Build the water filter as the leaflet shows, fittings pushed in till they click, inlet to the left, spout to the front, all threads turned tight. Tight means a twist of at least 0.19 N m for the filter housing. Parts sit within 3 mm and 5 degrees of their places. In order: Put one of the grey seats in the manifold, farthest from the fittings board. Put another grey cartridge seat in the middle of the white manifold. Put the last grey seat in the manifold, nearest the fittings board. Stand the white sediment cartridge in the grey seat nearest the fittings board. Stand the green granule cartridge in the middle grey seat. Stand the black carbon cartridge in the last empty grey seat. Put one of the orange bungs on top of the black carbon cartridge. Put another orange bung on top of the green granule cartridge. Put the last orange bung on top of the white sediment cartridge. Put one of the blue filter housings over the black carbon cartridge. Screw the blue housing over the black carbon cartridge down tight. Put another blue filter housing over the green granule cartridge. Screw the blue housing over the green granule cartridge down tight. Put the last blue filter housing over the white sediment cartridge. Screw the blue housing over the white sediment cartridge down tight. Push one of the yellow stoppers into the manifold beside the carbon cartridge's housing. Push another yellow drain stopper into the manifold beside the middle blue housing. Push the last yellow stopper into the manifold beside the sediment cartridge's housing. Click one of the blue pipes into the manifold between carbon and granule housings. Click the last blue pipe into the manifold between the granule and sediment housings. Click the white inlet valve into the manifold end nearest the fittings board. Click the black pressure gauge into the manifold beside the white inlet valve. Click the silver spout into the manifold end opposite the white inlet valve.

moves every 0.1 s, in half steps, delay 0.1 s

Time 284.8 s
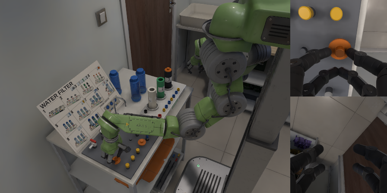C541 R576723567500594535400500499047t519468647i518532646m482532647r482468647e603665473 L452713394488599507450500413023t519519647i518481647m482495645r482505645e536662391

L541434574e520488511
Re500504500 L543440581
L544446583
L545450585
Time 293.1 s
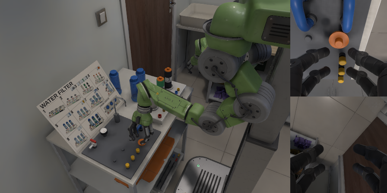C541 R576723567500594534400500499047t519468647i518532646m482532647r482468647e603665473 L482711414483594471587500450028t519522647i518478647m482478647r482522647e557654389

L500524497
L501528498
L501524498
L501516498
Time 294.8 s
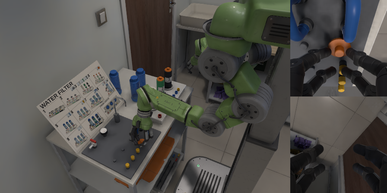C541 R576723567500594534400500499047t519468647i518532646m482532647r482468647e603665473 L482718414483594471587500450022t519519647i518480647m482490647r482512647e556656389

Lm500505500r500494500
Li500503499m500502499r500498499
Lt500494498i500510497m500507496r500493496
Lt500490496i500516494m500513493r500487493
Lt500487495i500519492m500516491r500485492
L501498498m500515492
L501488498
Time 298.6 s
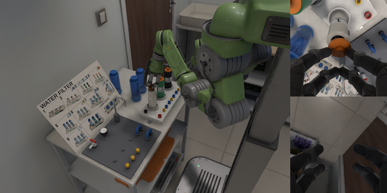C541 R576723567500594534400500499047t519468647i518532646m482532647r482468647e603665473 L496677475467594492526500403022t518519647i518481647m482495646r482507646e544643413

L500514500
L501516498
L501516498
L500514497
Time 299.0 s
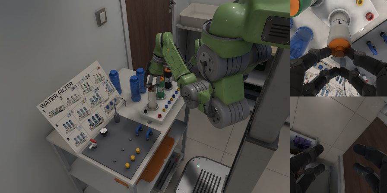C541 R576723567500594534400500499047t519468647i518532646m482532647r482468647e603665473 L496681476467594491526500403022t518519647i518481647m482495646r482507646e544645413

hold
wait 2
Lt500495498i500508497m500504498r500496498
Lt500498498i500504498m500495499r500503499
L502498497t500502499i500499499m500487500r500512500
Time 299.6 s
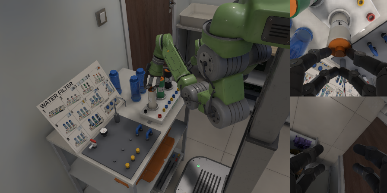C541 R576723567500594534400500499047t519468647i518532646m482532647r482468647e603665473 L496682476467594492526500403022t518519647i518481647m482494646r482507646e544645413

Lt500503500i500497500m500484501r500514501
hold
hold
hold
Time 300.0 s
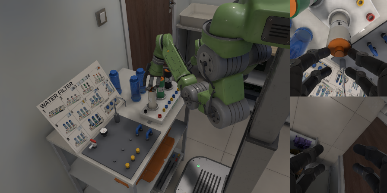C541 R576723567500594534400500499047t519468647i518532646m482532647r482468647e603665473 L496682476467594492526500403027t518522647i518479647m482479647r482520647e544645413

hold
L500490497
L500476497
L496460489499506502500
L488446473498514503500
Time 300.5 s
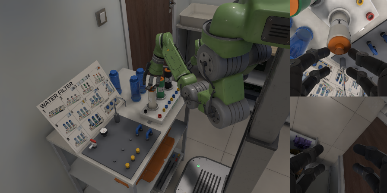C541 R576723567500594534400500499047t519468647i518532646m482532647r482468647e603665473 L496680476467594492525500403028t518522647i518478647m482478647r482521647e544644413

L475444452498524506500
L459452429498530509500
L446468414500534510500
L437484409500534510500
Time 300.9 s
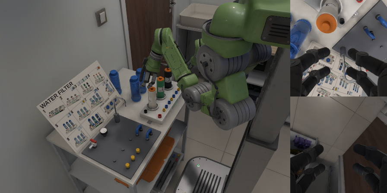C541 R576723567500594534400500499047t519468647i518532646m482532647r482468647e603665473 L490669467462593497509500400028t518522647i518478647m482478647r482521647e545644407

L433500411500534510500
L429512415498534512500
L427524421498534512500
L428536427500534510500
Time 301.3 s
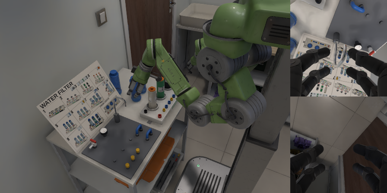C541 R576723567500594534400500499047t519468647i518532646m482532647r482468647e603665473 L475668449457590508483501401028t518522647i518478647m482478647r482521647e548652397

L428546433503532510500
L428558440504532511500
L432570448503530510500
L440580457503528510500
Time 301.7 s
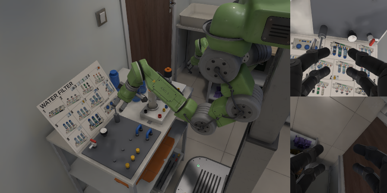C541 R576723567500594534400500499047t519468647i518532646m482532647r482468647e603665473 L459678435454587521460501408028t518522647i518478647m482478647r482522647e549659393

L448588466504526508500
L457592473504524508500
L470586483502520507500
L482576491503516505500
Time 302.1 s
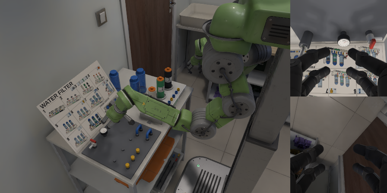C541 R576723567500594534400500499047t519468647i518532646m482532647r482468647e603665473 L447695428455584532442500418028t518522647i518478647m482478647r482522647e548665393

L491560495502510504500
L498540499
L503522500
hold
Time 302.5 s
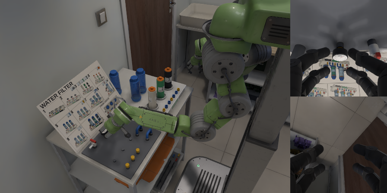C541 R576723567500594534400500499047t519468647i518532646m482532647r482468647e603665473 L444708426456582536436500423028t518522647i518478647m482478647r482522647e548667392

hold
hold
hold
L500500500
L502500501
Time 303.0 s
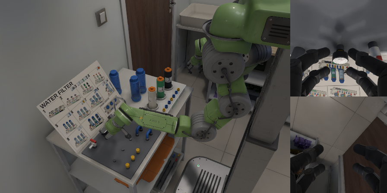C541 R576723567500594534400500499047t519468647i518532646m482532647r482468647e603665473 L445709426456582536436499423028t518522647i518478647m482478647r482522647e548668392

hold
L502498501
hold
hold
L501498498
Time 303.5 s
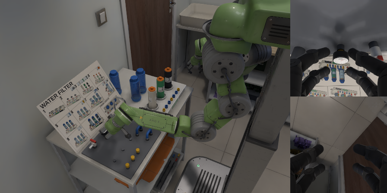C541 R576723567500594534400500499047t519468647i518532646m482532647r482468647e603665473 L445710427456582536436499423028t518522647i518478647m482478647r482522647e548668392

R501490498e500496497 L501488498e500496500
R501474498e498492499 L501474498e500490500
R503474500e500490500 L503474500e500488500
R503484500e500490500 L503484500e500490500
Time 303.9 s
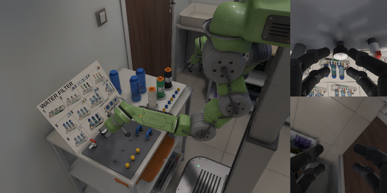C541 R576719567500594535400500499047t519468647i518532646m482532647r482468647e603664473 L444706427455582536436499423028t518522647i518478647m482478647r482522647e548667392

R501490498e500490500 L501490498e500490500
R500490500e500490500 L501490498e500490500
R500490500e500490500 L501490498e500490500
R501490498e500490497 L501490498e500490500
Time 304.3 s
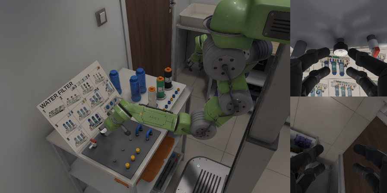C541 R576717567500594535400500499047t519468647i518532646m482532647r482468647e603662473 L445704427456582536436499423028t518522647i518478647m482478647r482522647e548664392

R501488498e500490497 L501488498e500490500
Re500490497 Le500490500
Re500490497 Le503490500
Re500490497 Le503492500
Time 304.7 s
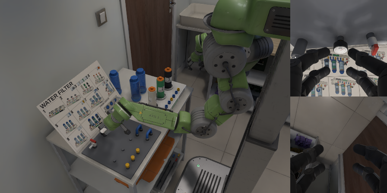C541 R576715567500594534400500499047t519468647i518532646m482532647r482468647e603660473 L445702427456582536436500423028t518522647i518478647m482478647r482522647e548662392

hold
hold
R497486498t500497500i500503501m500502500r500498500
R488470496t500493500i500508501m500507500r500493500
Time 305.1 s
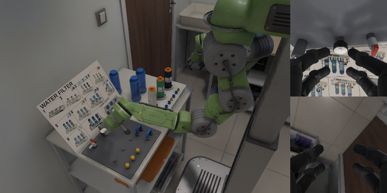C541 R576715567500594534400500499047t519468647i518532646m482532647r482468647e603659473 L445703427456582536436499423028t518522647i518478647m482478647r482522647e548661392

R462454490502502501500i500507500
R437444483502506501500
R420442475503508500500
R413446469503506500500
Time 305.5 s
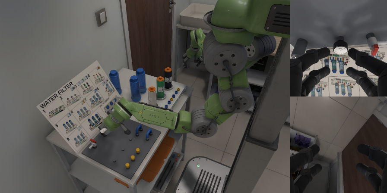C541 R566705564500593536400500501061t519462647i518539647m482538647r482461647e603658475 L445702427456582536436499423028t518522647i518478647m482478647r482522647e548661392

R409450463502506501500
R407452459503506502500
R408454455502506501500
R409454450502506501500
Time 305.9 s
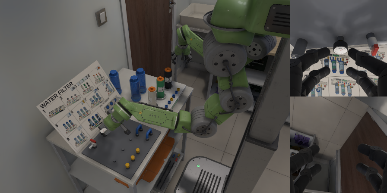C541 R546695557502592538400500506062t519462647i518539647m482539647r482461647e599656480 L444702427456582536436499423028t518522647i518478647m482478647r482522647e548661392

R412458447503506500500
R413458446503506500500
R412460443502506501500
R415462440502506501500
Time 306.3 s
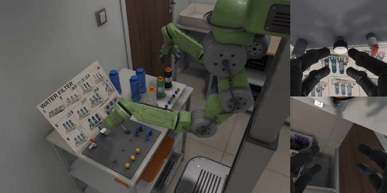C541 R526686546505591540401500511062t519462647i518539647m482539647r482461647e590652485 L445702427456582536436499423028t518522647i518478647m482478647r482522647e548661392

R416464438502506501500
R417466434502506501500
R417468431503506500500e431462494 Le500502500
R418472429503506500500
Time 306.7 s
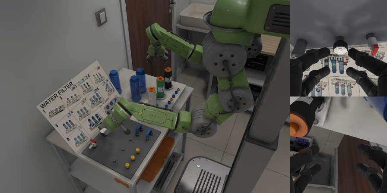C541 R508678532507590542401500516062t519462647i518539647m482539647r482461647e576647486 L445702427456582536436499423028t518522647i518478647m482478647r482522647e548661392

R418476429502506501500
R419480428502506501500
R422486428502506501500
R425494427502506501500
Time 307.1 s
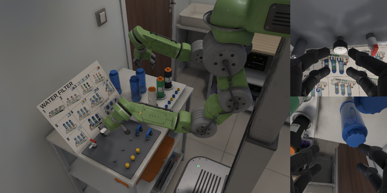C541 R490674517510589544402500521062t519462647i518539647m482539647r482461647e560639483 L444703427456582536436499423028t518522647i518478647m482478647r482522647e548661392

R435502438503506502500
R449510449502506501500
R469516468
R486516486500500503500
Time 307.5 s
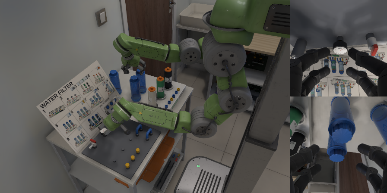C541 R476675504513588545403501526062t519462647i518539647m482539647r482461647e546633477 L444703427456582536436500423028t518522647i518478647m482478647r482522647e548661392

R497510498
hold
hold
hold
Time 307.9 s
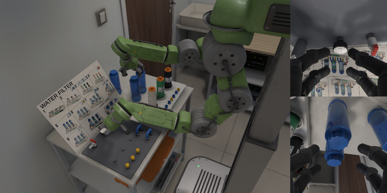C541 R475677504512588546403499526062t519462647i518539647m482539647r482461647e544634476 L445702427456582536436500423028t518522647i518478647m482478647r482522647e548661392

hold
hold
hold
R506498502
hold
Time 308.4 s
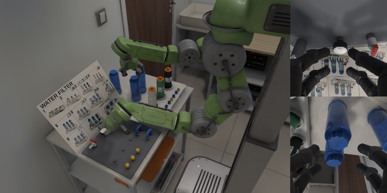C541 R475677504511588545403499526062t519462647i518539647m482539647r482461647e544634476 L444703427456582536436500423028t518522647i518478647m482478647r482522647e548661392

hold
hold
R502512501
R500528500500500497500
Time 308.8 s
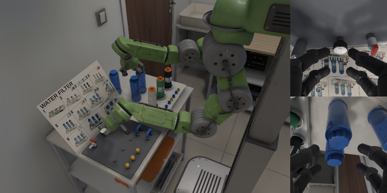C541 R475677504511588545403499526062t519462647i518539647m482539647r482461647e544634477 L444702427456582536436500423028t518522647i518478647m482478647r482522647e548661392

R501544498
R501552498
R503558500
R503554500
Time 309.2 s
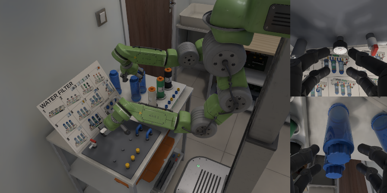C541 R474687504513588545403501526062t519462647i518539647m482539647r482461647e544637476 L444703427456582536436500423028t518522647i518478647m482478647r482522647e548661392

R504542501
R504526501
hold
R503502500
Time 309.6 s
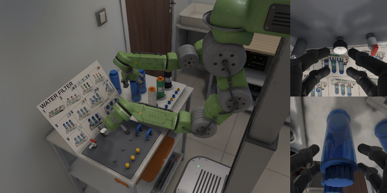C541 R475695503513588545403501526062t519462647i518539647m482539647r482461647e544641476 L444703427456582536436500423028t518522647i518478647m482478647r482522647e548661392

hold
hold
Rt500503500i500497500m500497500r500503500
Rt500505500i500495500m500495500r500505500
Rt500505500i500495500m500495500r500505500
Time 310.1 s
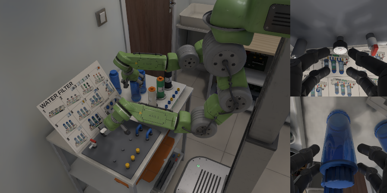C541 R475695503513588545403500526059t519463647i518538647m482537647r482462647e544641476 L444703427456582536436500423028t518522647i518478647m482478647r482522647e548661392

Rt500506500i500495500m500495500r500505500
Rt500506500i500495500m500495500r500505500
Rt500506500i500495500m500495500r500505500
Rt500501500i500499500m500499500r500505500
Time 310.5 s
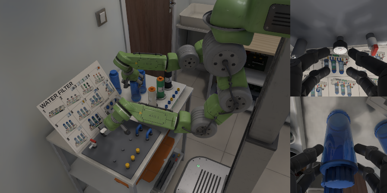C541 R475695503513588545403501526047t519469647i518532647m482532647r482469647e544641476 L444703427456582536436500423028t518522647i518478647m482478647r482522647e548661392

Rt499502500m500499500r500501500
Rt499509498i500489498m500489498r500510498
Rt500516495i500479494m500479494r500519494
R503496502t500520493i500473491m500472491r500526491
R503484502i500474492
R506468499r500523493
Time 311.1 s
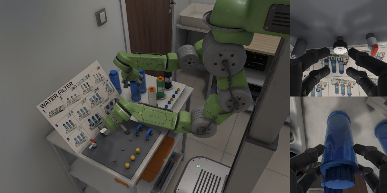C541 R475695503513588545403501526043t519472647i518531646m482530646r482472646e544641476 L444703427456582536436500423028t518522647i518478647m482478647r482522647e548661392

R516446492500498500500
R532426485500494500500i500474492
R549414483500484500500
R560414486498472499500
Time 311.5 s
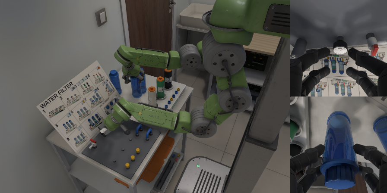C541 R477685502511588545403500524043t519472646i518531646m482530646r482472646e548640476 L444703427456582536436500423028t518522647i518478647m482478647r482522647e548661392

R558420495498466499500
R552428506498464499500
R546436519500464497500
R543440529500462497500e556474514 Le497502500
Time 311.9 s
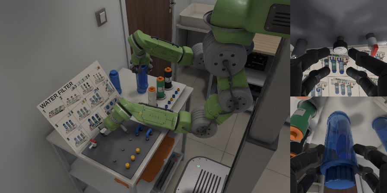C541 R489668500499589545400499500043t519472646i518531646m482530646r482472646e562639476 L445702427456582537436500423028t518522647i518478647m482478647r482522647e548661392

R541442538500462497500 L502498501
R546442545500462497500
R558444549498464499500
R568446552498464499500e555500518
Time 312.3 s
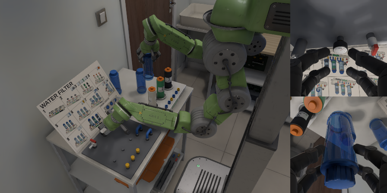C541 R497656508487590543404500471043t519472646i518531646m482530646r482472646e574635478 L444702427456582536436500423028t518522647i518478647m482478647r482522647e548662392

R584454549500470497500e555508511 Le497498500
R592466542500480497500e557510505
R587482529e558508498
R574498516500498497500
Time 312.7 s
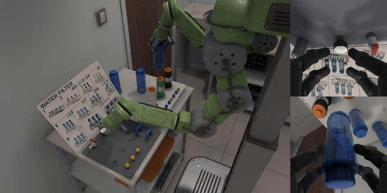C541 R513646517478590538413499451043t519472646i518531646m482530646r482472646e587637481 L445702427456582536436500423028t518522647i518478647m482478647r482522647e548662392

R551508507
R527516504
R512512502
hold
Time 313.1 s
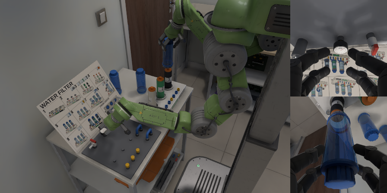C541 R525647519478590537414500450043t519472646i518531646m482530646r482472646e595639479 L445702427456582536436500423028t518522647i518478647m482478647r482522647e548662392

hold
hold
hold
hold
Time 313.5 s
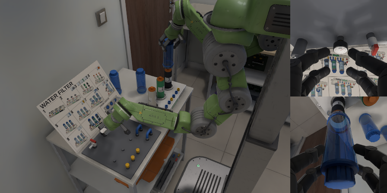C541 R525648520479590537413500450043t519472646i518531646m482530646r482472646e596639479 L444702427456582536436500423028t518522647i518478647m482478647r482522647e548662392

hold
R502500497
hold
R503498500
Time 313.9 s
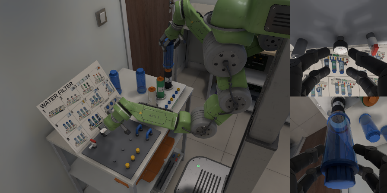C541 R525648519479590537413500450043t519472646i518531646m482530646r482472646e596639479 L445702427456582536436500423028t518522647i518478647m482478647r482522647e548662392

hold
hold
R503506500502500501500
R504512501
R504518501502500501500
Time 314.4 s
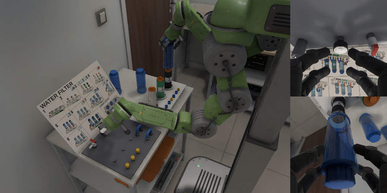C541 R525649520479590538413500450043t519472646i518531646m482530646r482472646e596640479 L445702427456582536436500423028t518522647i518478647m482478647r482522647e548662392

R503522500
R501524498e512512497
R503526500e515506494
R504532498e514516496 Le500498500
